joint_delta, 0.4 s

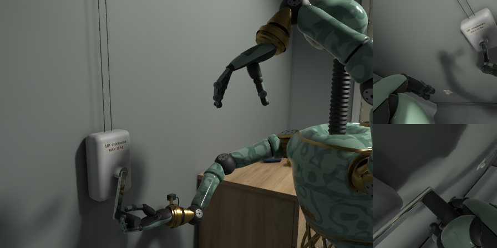R joints 74 15 67 61 -53 53 150, 611 -50 1051, 62 17 76, 71 30 -64, 6, tips 19 54 94, 18 73 89, 4 71 94. L joints 155 20 79 60 113 102 -141, 382 124 1328, 0 0 -100, -100 0 0, 81, tips 13 10 103, 18 -89 104, 3 -89 105. Torso joints 724. Camera 596 645 1367, -19 -97 -15, -98 19 0

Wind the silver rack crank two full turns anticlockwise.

R489514499519499526494497t500500500i501495499m500499500 L501498500499500501501500
